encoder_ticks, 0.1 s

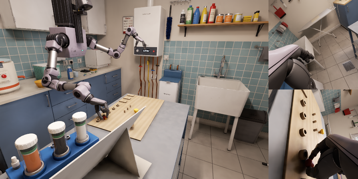R joints 5 31 88 41 -42 -57, 560 -472 28, 43 -36 -83, 74 66 9, 8, tips 15 31 125, 22 64 126, 5 44 74, -11 40 66, -27 38 59. L joints 57 26 95 27 -115 2, 592 425 424, 0 0 -100, -100 0 0, 96, tips 15 12 123, 26 -105 124, 5 -106 125, -16 -106 122, -40 -102 103. Torso joints 795. Base. Camera 947 -1189 496, -24 91 -33, 97 25 1
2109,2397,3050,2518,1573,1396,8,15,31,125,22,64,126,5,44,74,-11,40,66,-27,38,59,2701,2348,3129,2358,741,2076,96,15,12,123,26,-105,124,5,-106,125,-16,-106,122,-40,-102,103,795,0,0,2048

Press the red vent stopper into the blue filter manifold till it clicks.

2109,2397,3049,2518,1573,1396,0,17,48,118,20,47,119,5,44,71,-11,40,63,-27,38,56,2701,2348,3129,2358,741,2076,96,15,12,123,26,-105,124,5,-106,125,-16,-106,122,-40,-102,103,795,0,0,2048
